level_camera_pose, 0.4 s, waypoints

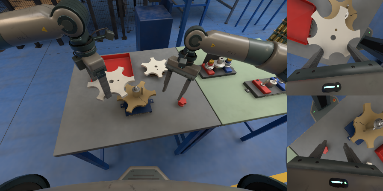R 140 475 370, -15 97 -20, -80 0 61, 74. L -176 388 336, 0 100 0, 65 0 -76, 104. Base. Head 0 53. Camera 1439, 0 80 60, 100 0 0
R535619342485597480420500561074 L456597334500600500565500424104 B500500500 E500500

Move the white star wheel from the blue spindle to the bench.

R515611342449584481464499593074 L425613331500600500565500424094
